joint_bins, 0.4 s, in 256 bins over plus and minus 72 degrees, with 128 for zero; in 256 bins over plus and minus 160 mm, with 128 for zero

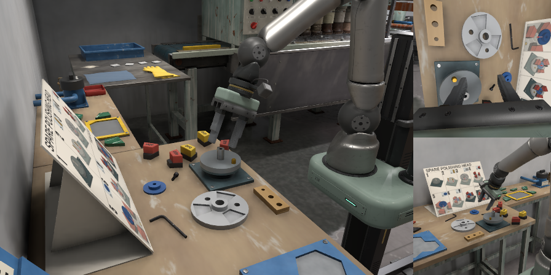R joints 42 2 38 122 14 33 68, 499 0 130, 41 13 -91, 90 12 42, 58. Torso joints 432. Base. Camera 842 655 471, -38 -83 -41, -91 41 1

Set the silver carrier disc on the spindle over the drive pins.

116 130 131 128 88 122 149 134 128 128 128 128
